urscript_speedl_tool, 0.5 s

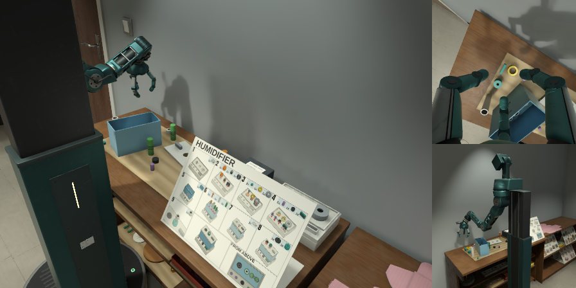R -320 557 1363, 7 99 16, 71 6 -70, 66, tips 0 -41 153, 36 21 153, -36 21 153. Base. Camera 752, 3 52 85, 100 -5 0

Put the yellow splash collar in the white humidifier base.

speedl(in_tool([-0.016, 0.080, 0.183, -0.17, -0.25, 1.06]), a=5)
rq_move(141)
set_thumb([0.000, 0.000, 0.000])
set_index([0.000, 0.000, 0.000])
set_middle([0.000, 0.000, 0.000])
set_base([0.000, 0.000, 0.000])
